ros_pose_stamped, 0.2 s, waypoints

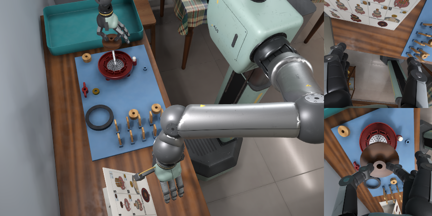R 488 -353 250, 1 1 -100, -94 35 0, 23, tips 0 -17 145, 23 83 143, 0 23 146, -23 83 143. L 532 358 347, 0 0 -100, 0 -100 0, 126, tips 0 76 145, 23 -74 147, 0 -74 147, -23 -74 147. Base. Camera 664 555 1183, -23 -44 -87, -91 40 4
right_pose: {position: {x: 0.4879, y: -0.3532, z: 0.2498}, orientation: {x: -0.568, y: 0.823, z: 0.001, w: 0.004}}
right_gripper: {position: 0.0226}
right_thumb: {thumb_x: 0.0000, thumb_y: -0.0170, thumb_z: 0.1450}
right_index: {index_x: 0.0230, index_y: 0.0825, index_z: 0.1428}
right_middle: {middle_x: 0.0000, middle_y: 0.0233, middle_z: 0.1464}
right_ring: {ring_x: -0.0230, ring_y: 0.0825, ring_z: 0.1428}
left_pose: {position: {x: 0.5323, y: 0.3577, z: 0.3467}, orientation: {x: -1.000, y: 0.000, z: 0.000, w: 0.000}}
left_gripper: {position: 0.1261}
left_thumb: {thumb_x: 0.0000, thumb_y: 0.0757, thumb_z: 0.1449}
left_index: {index_x: 0.0230, index_y: -0.0741, index_z: 0.1465}
left_middle: {middle_x: 0.0000, middle_y: -0.0741, middle_z: 0.1465}
left_ring: {ring_x: -0.0230, ring_y: -0.0741, ring_z: 0.1465}
base: {forward: 0.0000, left: 0.0000, turn_left: 0.000}

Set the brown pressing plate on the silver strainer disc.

right_pose: {position: {x: 0.4869, y: -0.3577, z: 0.2370}, orientation: {x: -0.576, y: 0.818, z: 0.001, w: 0.002}}
right_gripper: {position: 0.0077}
right_thumb: {thumb_x: 0.0000, thumb_y: -0.0116, thumb_z: 0.1434}
right_index: {index_x: 0.0230, index_y: 0.0826, index_z: 0.1427}
right_middle: {middle_x: 0.0000, middle_y: 0.0148, middle_z: 0.1437}
right_ring: {ring_x: -0.0230, ring_y: 0.0826, ring_z: 0.1427}
left_pose: {position: {x: 0.5340, y: 0.3577, z: 0.3459}, orientation: {x: -1.000, y: 0.000, z: 0.001, w: 0.000}}
